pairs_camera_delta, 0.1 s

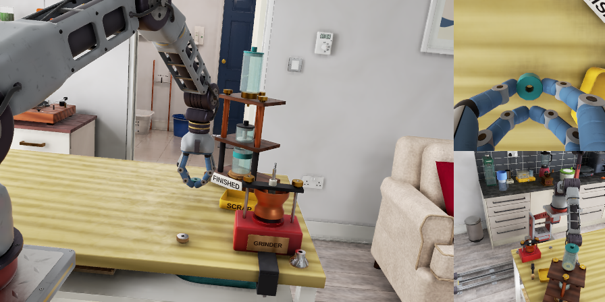R -91 89 1179, -9 96 27, 100 9 3, 24, tips 18 -20 146, 18 21 146, -18 6 142, -18 -7 142. Base. Camera 454, 10 -96 -26

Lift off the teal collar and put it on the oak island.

position x=-3 y=+21 z=+9 rotation rx=+0.1 ry=+0.8 rz=+0.2 grip=-15 thumb thumb_x=+0 thumb_y=+12 thumb_z=-4 index index_x=+0 index_y=-18 index_z=-6 middle middle_x=+0 middle_y=-3 middle_z=-1 ring ring_x=+0 ring_y=+2 ring_z=-1 | base forward=+0 left=+0 turn_left=+0.0
